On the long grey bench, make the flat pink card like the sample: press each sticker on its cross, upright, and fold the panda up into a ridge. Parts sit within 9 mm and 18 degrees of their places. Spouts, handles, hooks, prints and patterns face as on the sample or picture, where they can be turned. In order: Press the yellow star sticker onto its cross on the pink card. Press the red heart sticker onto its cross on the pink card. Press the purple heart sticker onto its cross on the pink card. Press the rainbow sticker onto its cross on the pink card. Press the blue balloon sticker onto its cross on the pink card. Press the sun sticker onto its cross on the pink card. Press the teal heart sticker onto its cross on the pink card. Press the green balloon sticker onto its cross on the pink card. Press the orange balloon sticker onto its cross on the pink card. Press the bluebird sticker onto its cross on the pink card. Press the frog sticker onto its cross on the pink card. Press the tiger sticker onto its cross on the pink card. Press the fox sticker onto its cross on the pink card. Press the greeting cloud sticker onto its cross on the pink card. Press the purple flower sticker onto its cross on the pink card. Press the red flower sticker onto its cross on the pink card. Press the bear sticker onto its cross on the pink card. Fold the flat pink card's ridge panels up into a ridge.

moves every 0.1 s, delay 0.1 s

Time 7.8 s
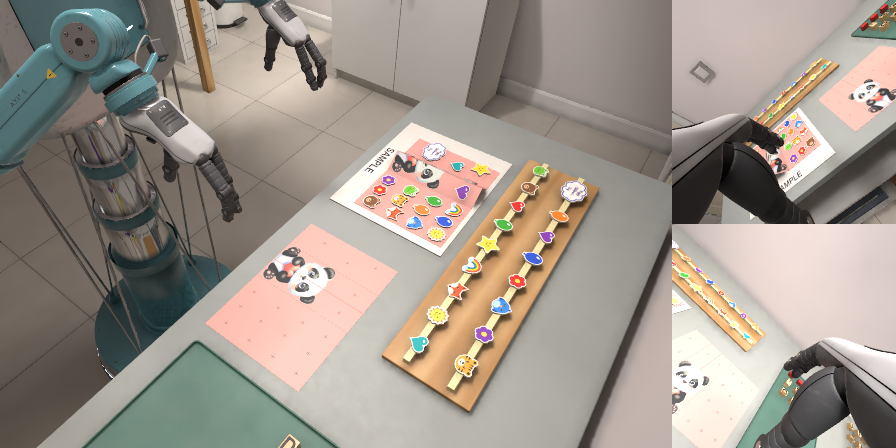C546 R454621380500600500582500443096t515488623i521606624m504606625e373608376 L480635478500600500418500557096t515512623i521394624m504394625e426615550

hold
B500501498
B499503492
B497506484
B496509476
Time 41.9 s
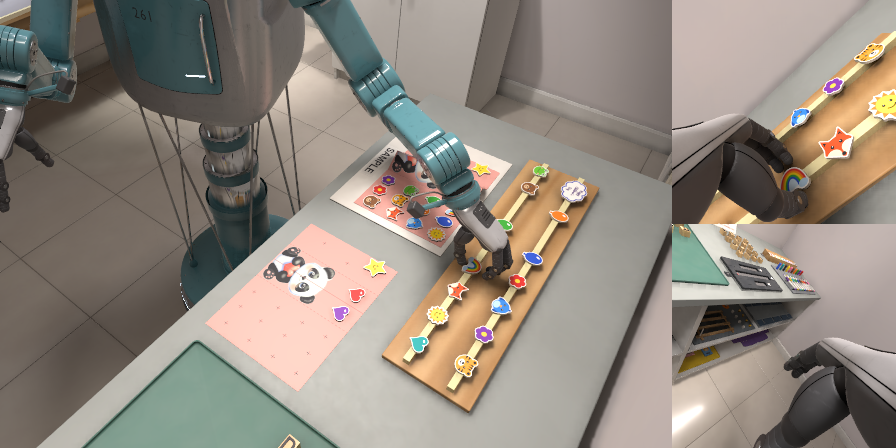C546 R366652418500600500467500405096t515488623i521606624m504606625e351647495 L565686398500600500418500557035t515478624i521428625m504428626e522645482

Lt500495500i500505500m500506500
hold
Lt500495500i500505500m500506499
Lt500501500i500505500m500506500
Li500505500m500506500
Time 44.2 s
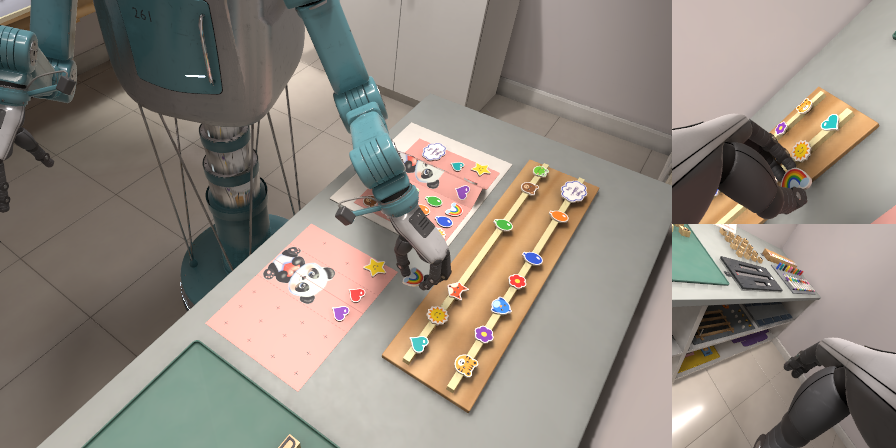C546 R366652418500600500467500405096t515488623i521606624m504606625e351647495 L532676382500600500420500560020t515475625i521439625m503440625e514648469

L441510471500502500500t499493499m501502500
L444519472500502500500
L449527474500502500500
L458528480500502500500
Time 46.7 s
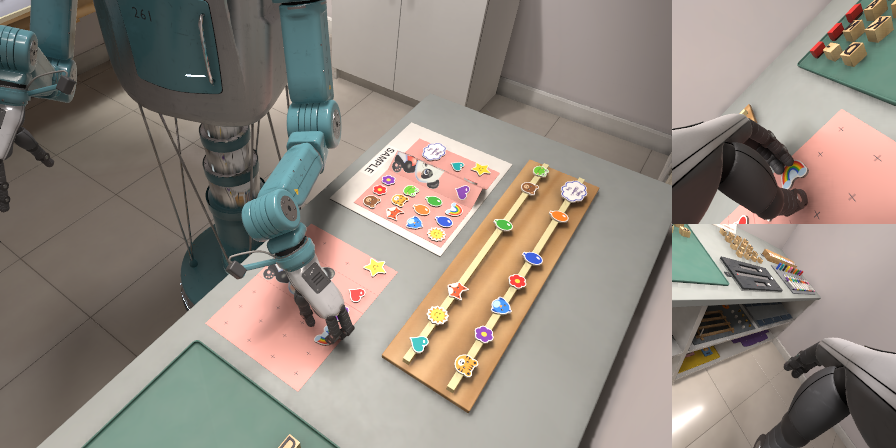C546 R366651418500600500467500405096t515488623i521606624m504606625e351647495 L494690368501600500422501563030t515476625i521431625m504431625e491649455

hold
L499498501t500505499i500493500m500494500
L501489501t500509499i500488500m500488500
L510476503t500508500m500491500
L521469507500501501500i500496500m500496500
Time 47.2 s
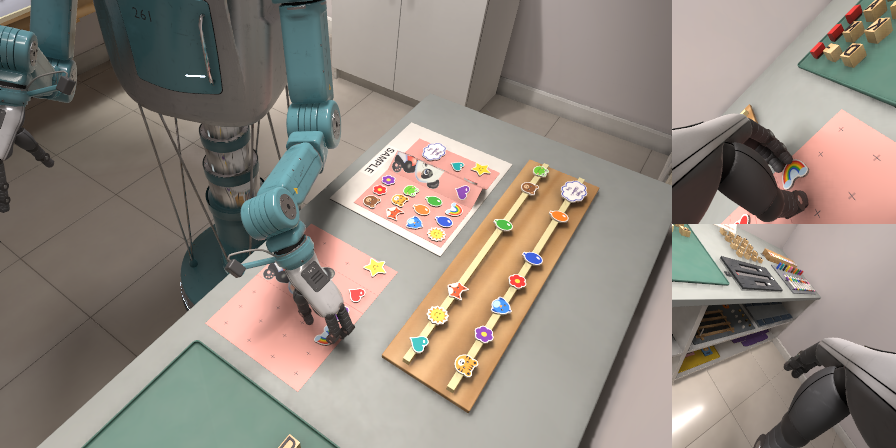C546 R366652418500600500467500405096t515488623i521606624m504606625e351647495 L494688368500600500422500563039t515480624i521425625m504425625e491649455

L537472514
L550480518
L559489521i500501500
L562496522
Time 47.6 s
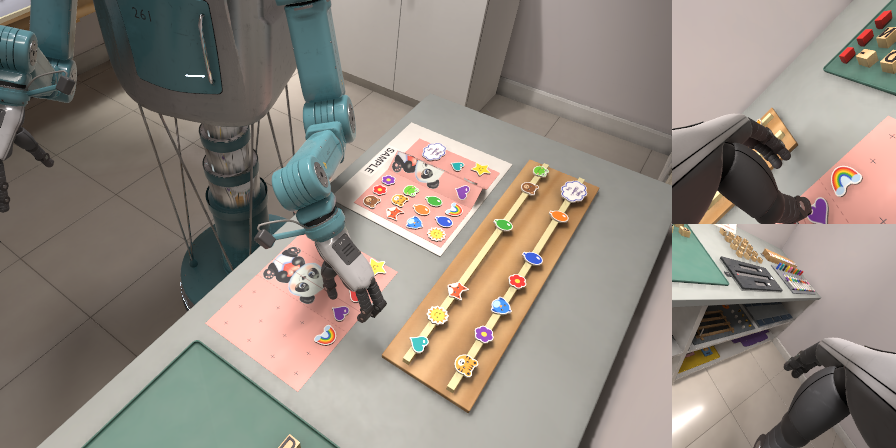C546 R366652418500600500467500405096t515488623i521606624m504606625e351647495 L509677373499600500423500563049t515485625i521421625m504421625e500649459

L563500523500501499500
L563500522e534493525
L563500522e533491523
L563500523500501500500
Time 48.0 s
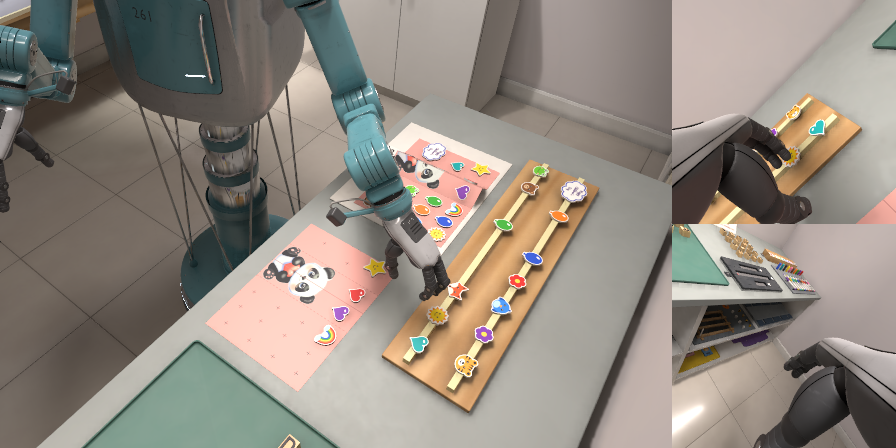C546 R366652418500600500467500405096t515488623i521606624m504606625e351647495 L535676383500600500423500564048t515485625i521422625m504421625e515647469

L562500523
L562500523
L562503523
L562506522
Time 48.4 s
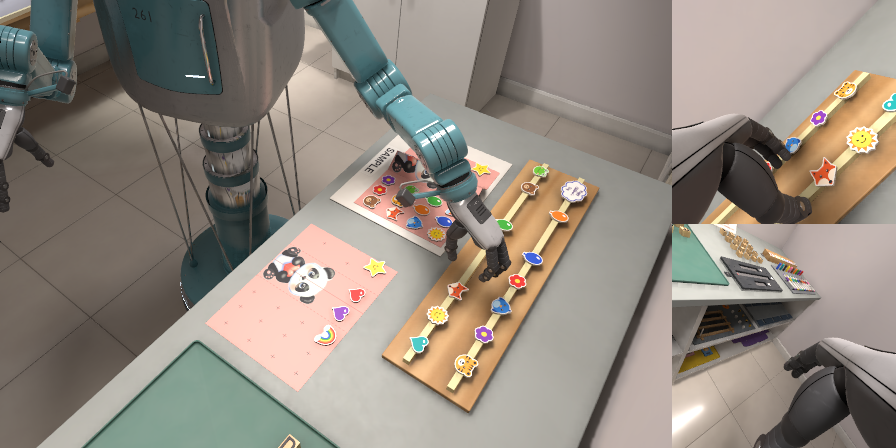C546 R366652418500600500467500405096t515488623i521606624m504606625e351647495 L562676392499600500424500565048t515485625i521422625m504421625e526643478

L557509520500501499500
L550511518
L537510514
L524507509
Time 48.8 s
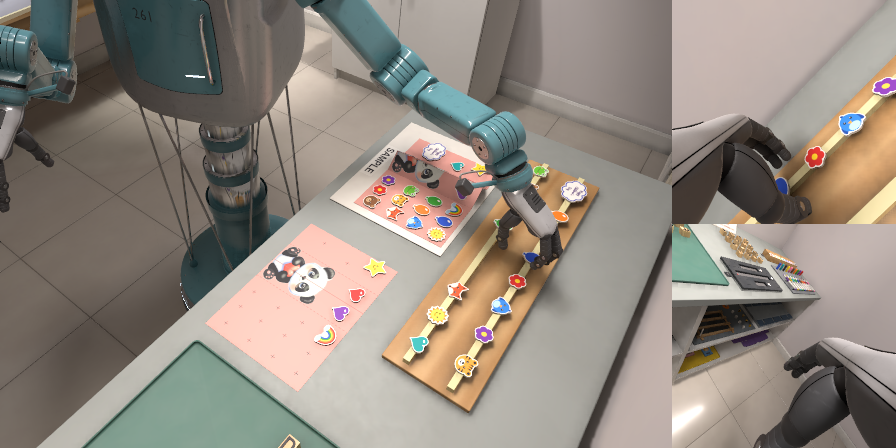C546 R366652418500600500467500405096t515488623i521606624m504606625e351647495 L586679400500600500425500566048t515485625i521422625m504421625e534637481

L512504505
hold
L500500500500500500500
hold
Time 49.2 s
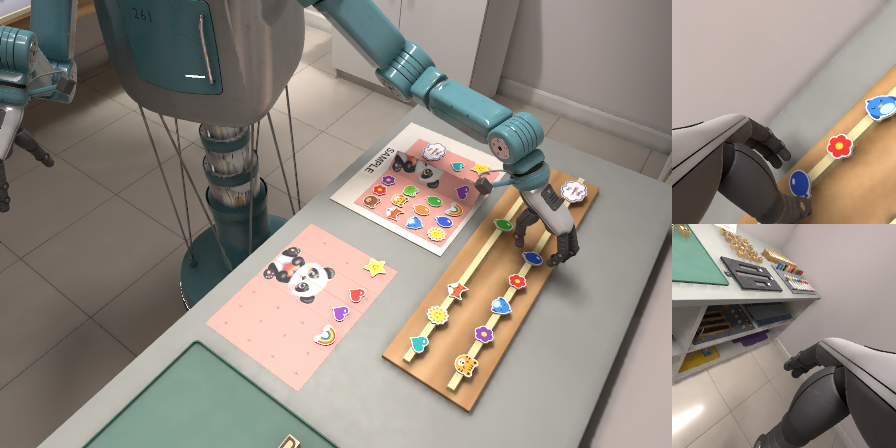C546 R366652418500600500467500405096t515488623i521606624m504606625e351647495 L593681403500600500425500566048t515485625i521422625m504421625e536635481

hold
L500506500
L499511501
L499513501500501500500
L500510500
